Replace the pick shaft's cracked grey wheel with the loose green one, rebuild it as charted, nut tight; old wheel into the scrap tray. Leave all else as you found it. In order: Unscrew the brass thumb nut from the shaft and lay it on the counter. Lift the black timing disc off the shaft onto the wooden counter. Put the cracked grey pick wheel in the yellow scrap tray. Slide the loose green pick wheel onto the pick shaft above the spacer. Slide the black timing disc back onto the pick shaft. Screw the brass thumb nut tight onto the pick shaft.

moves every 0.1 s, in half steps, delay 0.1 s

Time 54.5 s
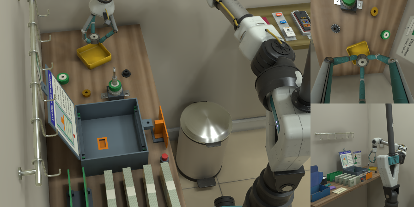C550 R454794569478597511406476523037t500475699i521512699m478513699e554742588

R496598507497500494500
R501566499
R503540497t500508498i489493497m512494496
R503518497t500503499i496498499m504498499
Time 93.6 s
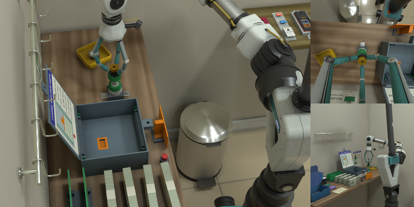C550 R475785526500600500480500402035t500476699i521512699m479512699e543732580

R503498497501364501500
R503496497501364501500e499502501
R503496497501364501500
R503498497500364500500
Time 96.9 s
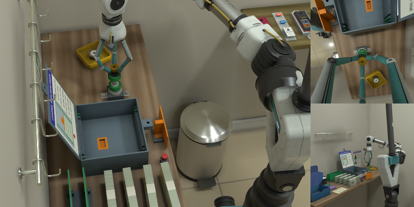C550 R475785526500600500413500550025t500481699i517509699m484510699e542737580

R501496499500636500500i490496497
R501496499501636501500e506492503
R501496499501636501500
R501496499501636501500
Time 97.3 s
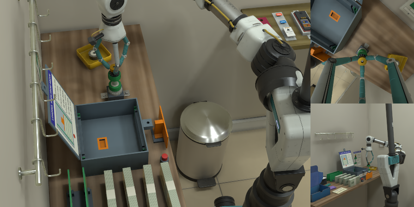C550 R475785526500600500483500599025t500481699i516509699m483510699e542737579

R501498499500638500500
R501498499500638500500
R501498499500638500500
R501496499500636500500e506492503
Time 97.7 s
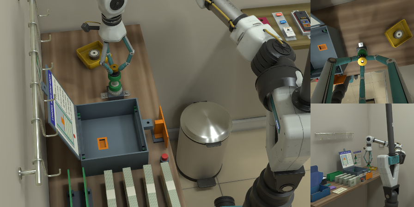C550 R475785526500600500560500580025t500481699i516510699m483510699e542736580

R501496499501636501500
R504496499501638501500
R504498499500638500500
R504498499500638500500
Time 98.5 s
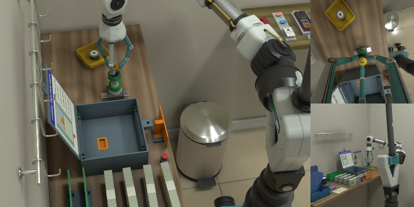C550 R475786526500600500577500436025t500482699i516510699m483510699e543735580

R503496497500632500500
R503496497500608500500e501492501
R503498497500578500500
R503496497500544500500
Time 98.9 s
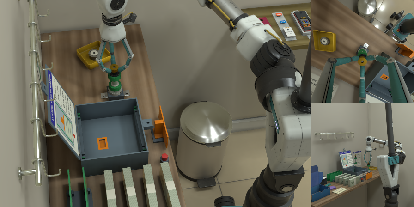C550 R475786526500600500515500401025t500482699i516510699m483510699e543734580

hold
hold
hold
hold
R503496497500516500500t500512497i486491495m515491495
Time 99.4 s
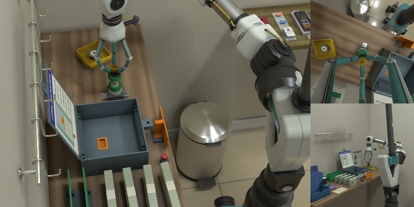C550 R475786526500600500501500400025t500482699i516510699m483510699e543733580

R503496497500534500500t500517495i479488492m522487492
R503496497500558500500t500517494i478488491m522487491
R503496497500568500500
R503496497500562500500
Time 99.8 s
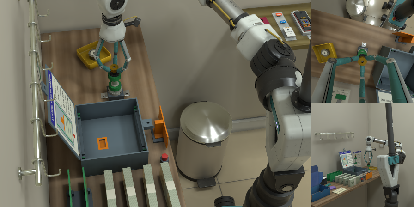C550 R475786526500600500490500401024t500482699i516509699m484509699e543733580

R503496497500546500500
R503496497500526500500
hold
hold
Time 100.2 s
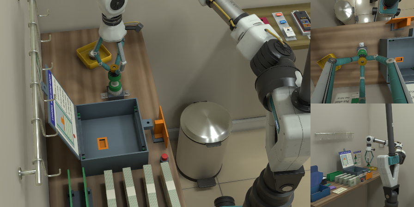C550 R475786526500600500457500410023t500483699i516509699m484510699e543733580

hold
R503496497500514500500t500517494i477486490m523486490
R503496497500528500500t500518494m524486490
R503496497500538500500i476486490
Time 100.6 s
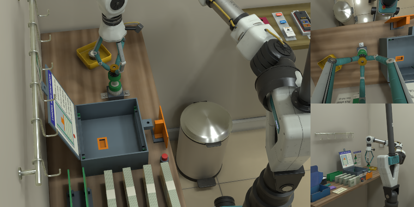C550 R475786526500600500453500412023t500483699i516509699m484510699e543733580

R503496497501538501500
R503496497501526501500
R503496497500514500500
hold
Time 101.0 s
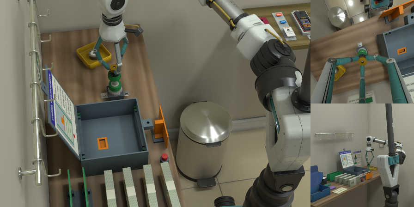C550 R475786526500600500436500423023t500483699i516509699m484510699e543733580

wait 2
Rt500509498i488493496m512493496
Rt500499500i500500501m501500500
Ri501500500m499500500
Rt500499500i501501500m499501500
Rt500499499i501501499m499501499
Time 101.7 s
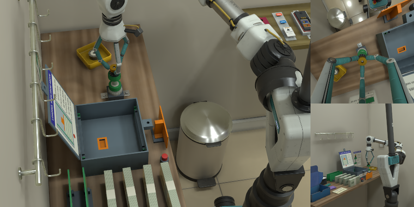C550 R475786526500600500434500425028t500480699i518510699m482511699e543733580

Rt500498500i502501500m498501500
Rt500497500i502501500m498501500
hold
R501498499501486501500t500498500i502501500
R501498499501460501500t500498500m499500500
R501498499500424500500e500500503
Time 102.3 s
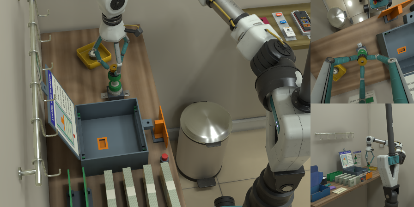C550 R475786526500600500437500422034t500477699i520512699m480512699e543733580

R501496499500394500500
R501496499500374500500
R503496497500366500500
R503498497500362500500
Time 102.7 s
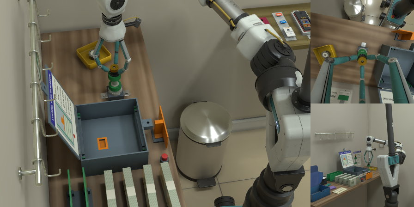C550 R475785526500600500494500400036t500475699i521512699m479512699e543733580

R503498497500362500500e497504500
R503496497501360501500
R503496497501362501500
R501496499500362500500
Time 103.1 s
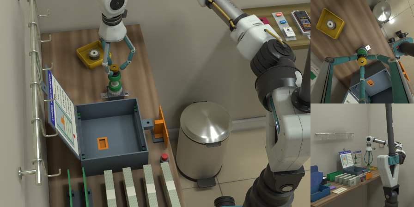C550 R475786526500600500561500421036t500475699i521512699m479512699e543734580

R501496499500362500500e503504503
R503496497500360500500
R503496497500360500500
R503496497500362500500
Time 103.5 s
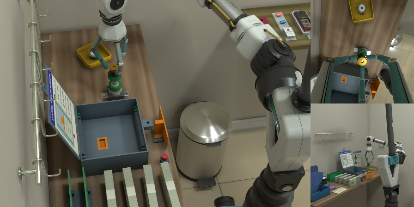C550 R475785526500600500600500501036t500475699i521512699m479512699e542734580

R501498499500362500500
R501496499500362500500e503504503
R503496497500360500500
R503496497500376500500t500504500i497498500m504498500
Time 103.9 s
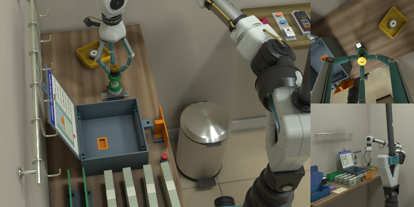C550 R475785526500600500574500567036t500475699i521512699m479512699e542736580

R503498497500406500500
R501498499500442500500t500504500i497498500
R501496499500470500500t500500501i499499500
Rt500504499i494497498m506497498
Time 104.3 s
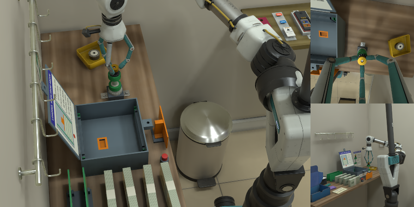C550 R475785526500600500522500597029t500479699i518511699m482510699e542736579

Rt500503499i496498499m505497499
R503498497t500504499i496498499m505497499
hold
R503498497500520500500t500505499i495497499m506496498
R503498497500550500500
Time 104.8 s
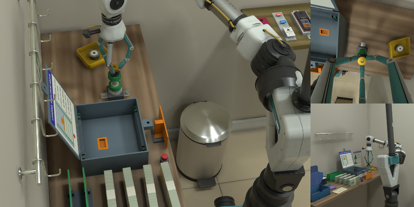C550 R475785526501600500517500599026t500480699i517510699m484510699e542736579

R503498497500586500500i494497499m506496498
R503498497501614501500i493497498e507494504
R503498500501632501500m506495498
R503496500501638501500
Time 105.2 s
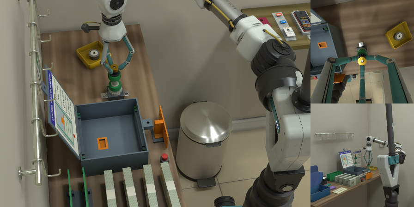C550 R475785526501600500555500583025t500481699i517509699m484510699e542736579

R503498497500640500500
R503498497500642500500
R503498497500642500500m507496498e506494503
R503498497500642500500t500505498
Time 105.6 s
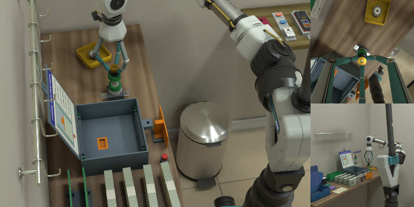C550 R475785526500600500599500516025t500480699i516509699m484509699e542735580

R503498497500640500500i492498498m506493498
R501498499500640500500t500504499i494500499m503491498
R501498499500640500500
R501496499501642501500t500505499i492501498m503490498e501496501
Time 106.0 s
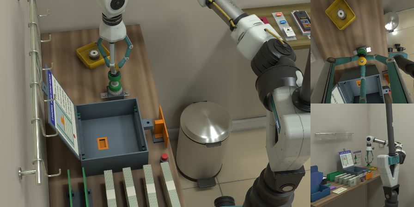C550 R475785526500600500578500438025t500480699i517507699m486512699e543734580

R501498499501626501500t500506499i493498498m505490498
R503498497500596500500i492499498
R501498499500562500500i491497497m508490496
hold
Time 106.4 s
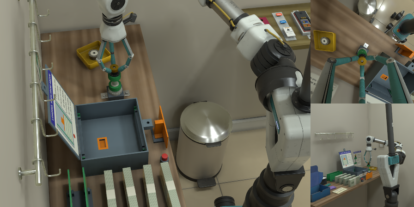C550 R475785526500600500521500402025t500481699i516509699m483509699e543733580

Rt500506498i491498497
Rm507491497
hold
Ri490499497
R504496499500510500500t500510497i484496495m513487494
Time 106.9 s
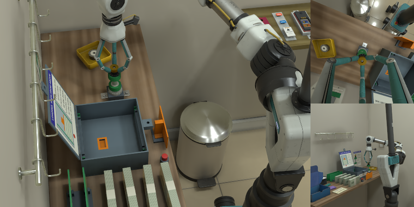C550 R475785526500600500502500400025t500481699i516508699m484510699e543733580

R504496499500526500500t500515495i477493492m520484491
R503496497500546500500t500516495i477492492m520483491
R503496497500566500500e503496503
R503496497500568500500t500515495
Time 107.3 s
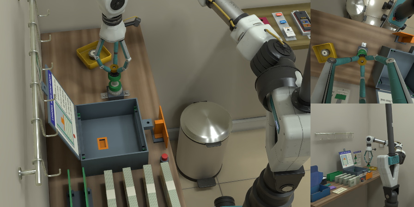C550 R475785526500600500485500401023t500482699i516508698m485510699e543733580

R503496497500556500500i476493492m519482491
R504496499500536500500
Ri475495491m518480490
Ri476497492
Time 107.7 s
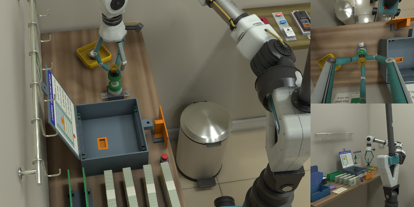C550 R475785526500600500457500409023t500482698i516506698m485512699e543733580

R501496499i476498492m517478491
hold
Ri475498492m517477491
R501496499500512500500t500516495i473498491m519475489
R501496499500528500500
R501496499500544500500i472498490m519474488
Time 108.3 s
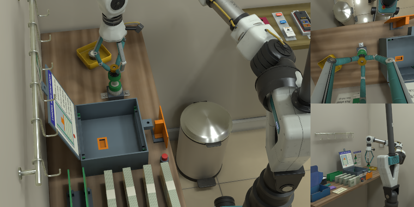C550 R475785526500600500452500412023t500482698i516506698m485512699e543733580

R501496499500552500500i472500490
R500496500501546501500m518472489
R501496501501530499500t500518494i476494491m516471488
R504496501t500518494i485487493m514470489
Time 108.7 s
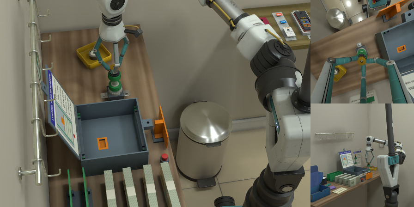C550 R475785526500600500431500427022t500480699i503516696m489512698e543733580

R507496499500506500500t500519494i500482498m517475489
Rt500516495i512484503m520491492
R506498494t500511496i507484501m508514502
Rt500508498i511487503m502517504
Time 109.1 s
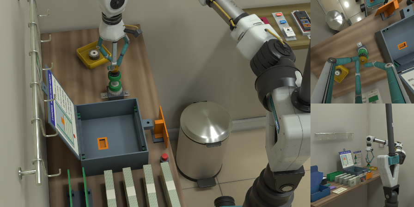C550 R475785527500600500428500430021t500483698i494516693m494486691e543733580

Rt500506498i508494502m497510504
Rt500501500i513497504m490513506
Rt500494501i520500505m483517507
Rt500492501i523502506m482518507
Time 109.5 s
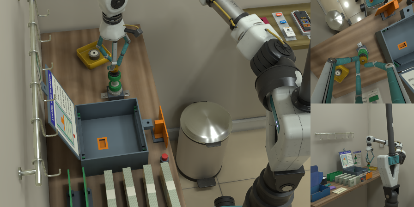C550 R475785527499600500428500431021t500483698i495518693m491488692e543732580

Rt500493501i525501506m483519507
Rt500497501i518500504m497515503
Ri508493501m503508501
Ri501493500m504502499
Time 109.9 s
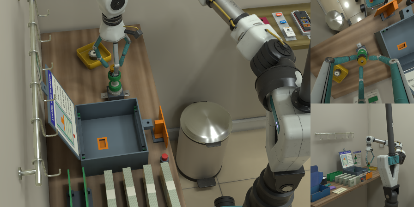C550 R475785526500600500428500430042t500475700i523518700m475513700e543733580

R501498499500480500500i498496499
R501498499500444500500e500502503
R501498499500406500500i498500500
R503498497500380500500i499500500
